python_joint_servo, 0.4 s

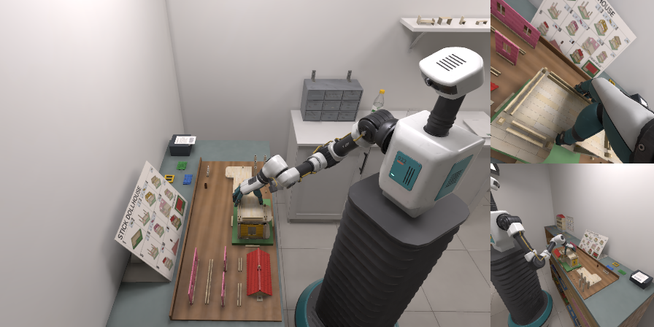R joints -9 36 119 10 -78 45, 395 -402 142, 0 -1 -100, 88 -48 0, 92, tips 15 -5 125, 21 104 125, 4 101 125, -13 101 122, -28 97 106. Torso joints 457. Base. Camera 867 393 1119, -38 -67 -63, -87 49 0
arm.servo_j([-0.165, 0.634, 2.078, 0.181, -1.360, 0.787])
arm.gripper.move(0.092)
arm.move_thumb(0.015, -0.005, 0.125)
arm.move_index(0.021, 0.104, 0.125)
arm.move_middle(0.004, 0.101, 0.125)
arm.move_ring(-0.013, 0.101, 0.122)
arm.move_little(-0.028, 0.097, 0.106)
torso.move(0.457)
base.move(0.000, 0.000, 0.000)

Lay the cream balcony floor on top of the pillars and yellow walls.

arm.servo_j([-0.154, 0.609, 2.071, 0.158, -1.372, 0.768])
arm.gripper.move(0.076)
arm.move_thumb(0.014, 0.016, 0.127)
arm.move_index(0.021, 0.096, 0.127)
arm.move_middle(0.004, 0.093, 0.125)
arm.move_ring(-0.012, 0.097, 0.123)
arm.move_little(-0.027, 0.098, 0.106)
